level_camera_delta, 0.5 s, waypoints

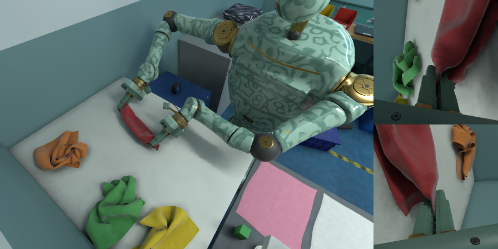R -283 582 540, -59 45 -67, -33 -89 -31, 3. L -106 582 349, -73 44 -52, 33 90 30, 3. Base. Camera 1405, 3 79 61, 100 -4 0

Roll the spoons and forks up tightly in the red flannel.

R484517486505500495499 L484517486505500495499 B500500500
